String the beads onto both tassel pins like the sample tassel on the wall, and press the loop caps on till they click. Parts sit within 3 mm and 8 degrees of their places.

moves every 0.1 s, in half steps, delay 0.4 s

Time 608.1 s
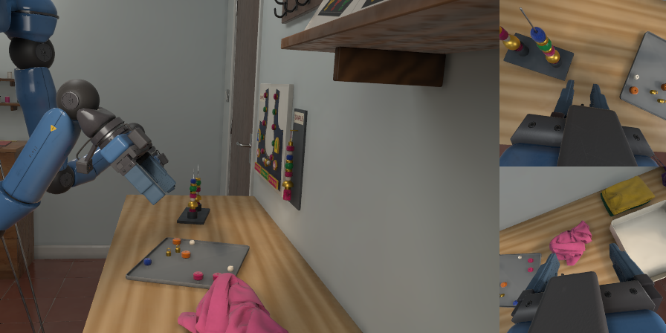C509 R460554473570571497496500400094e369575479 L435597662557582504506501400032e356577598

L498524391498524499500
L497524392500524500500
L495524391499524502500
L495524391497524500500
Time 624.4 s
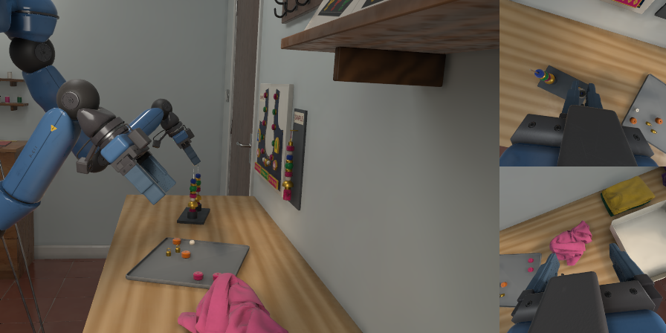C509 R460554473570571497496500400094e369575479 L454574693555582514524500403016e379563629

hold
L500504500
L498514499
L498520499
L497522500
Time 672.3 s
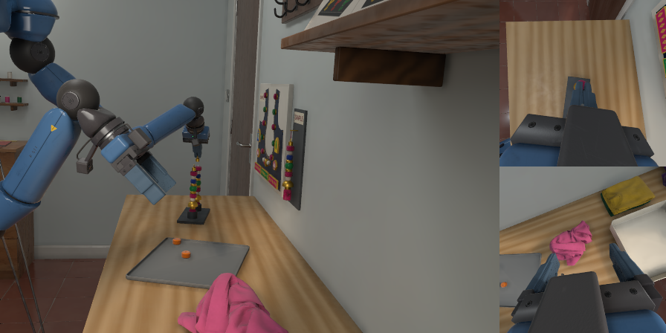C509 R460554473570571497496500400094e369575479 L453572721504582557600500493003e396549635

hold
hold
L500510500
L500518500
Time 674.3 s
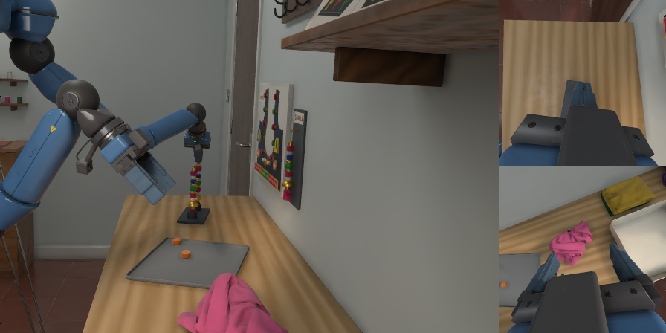C509 R460554473570571497496500400094e369575479 L453576723503582557600500495003e396550635

hold
hold
L500502500
L500506500500500500518
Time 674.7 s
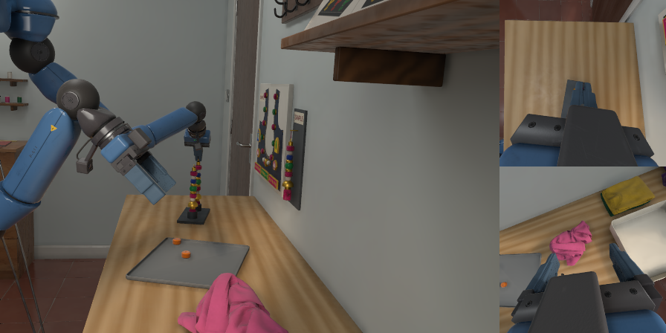C509 R460554473570571497496500400094e369575479 L453575722503582557600500495003e396549635

hold
hold
hold
L500498500
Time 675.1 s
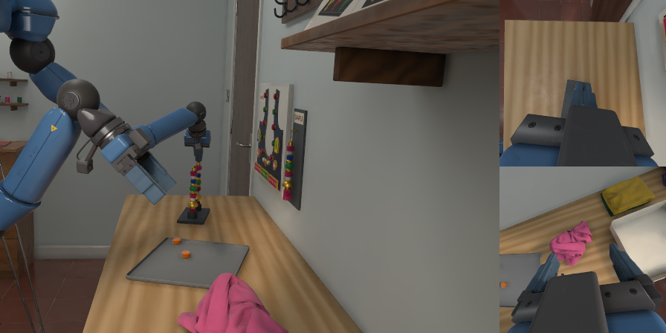C509 R460554473570571497496500400094e369575479 L453576723503582557600500495004e396549635

L500484500
L496466499
L475456493
L452456487
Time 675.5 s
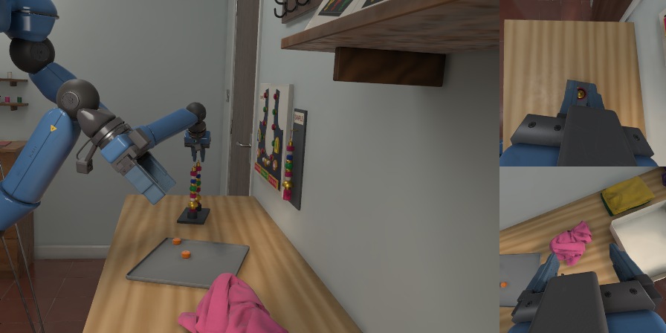C509 R460554473570571497496500400094e369575479 L453576723503582557600500495021e396549635

L430464482
L415472481
L414478479
L423482481
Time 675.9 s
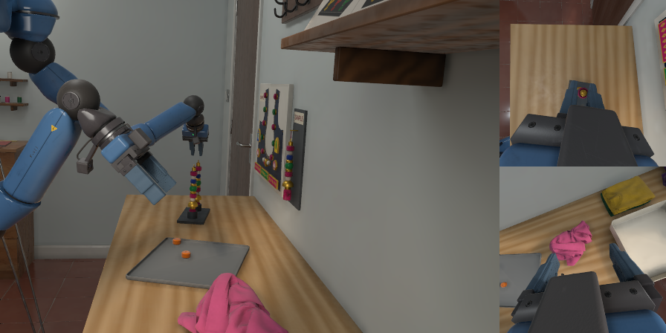C509 R460554473570571497496500400094e369575479 L446566721503582557600500495021e394551635

L442488486
L462492490
L481496495
hold
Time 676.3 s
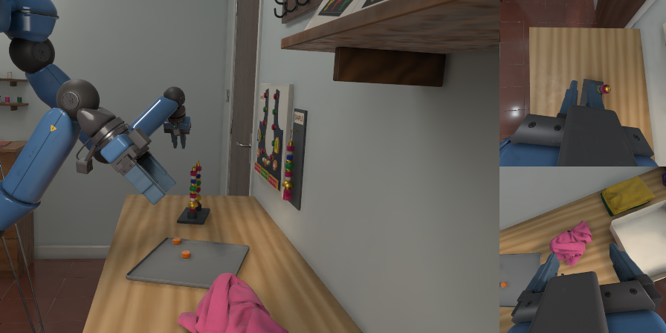C509 R460554473570571497496500400094e369575479 L430562717503582557600500495021e385558632

hold
hold
hold
hold
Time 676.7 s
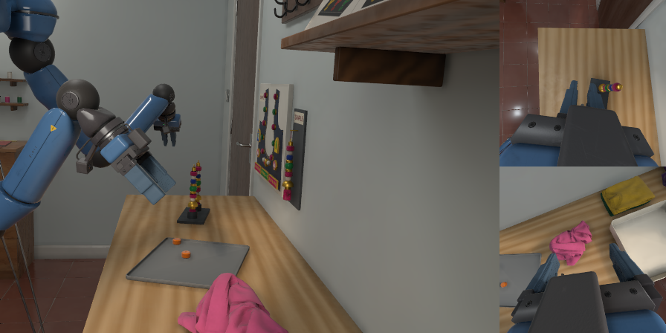C509 R460554473570571497496500400094e369575479 L425561715503582557600500495021e383560632

hold
hold
hold
hold
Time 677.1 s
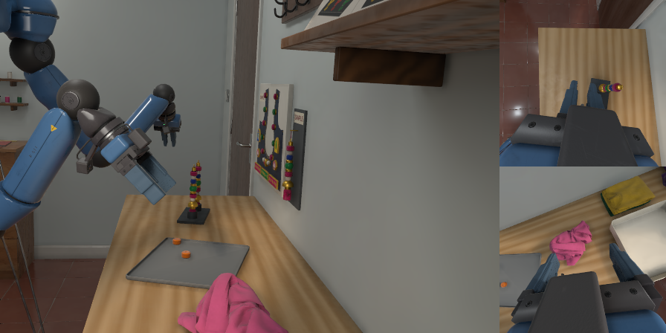C509 R460554473570571497496500400094e369575479 L425561715503582557600500495021e383560632

hold
hold
hold
hold
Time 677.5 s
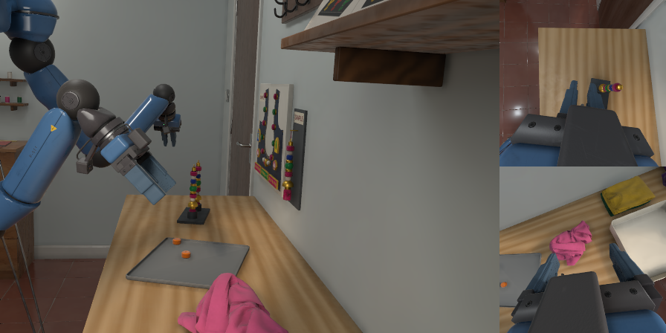C509 R460554473570571497496500400094e369575479 L425561715503582557600500495021e383560632

done
